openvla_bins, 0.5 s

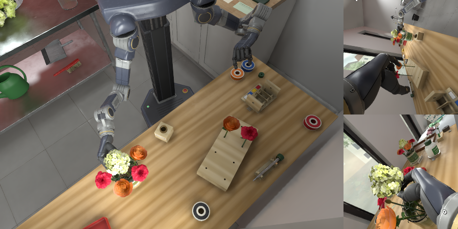R -212 204 901, 76 63 -16, -64 68 -34, 1, tips 15 37 124, 24 53 126, 6 54 125, -10 42 57, -22 41 53. L 333 -235 1047, 17 92 36, 87 -31 39, 48, tips 15 -4 125, 15 -90 126, 6 -44 74, -10 -41 66, -21 -39 60. Base. Camera 1938, -6 -47 -88

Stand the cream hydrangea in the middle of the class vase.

132 142 145 136 123 130 0 128 128 128 128 128 128 128 128 128 128 128 128 128 128 128 128 128 128 128 128 128 127 128 128 128 128 128 128 128 128 128 128 128 128 128 128 128 128 128 128
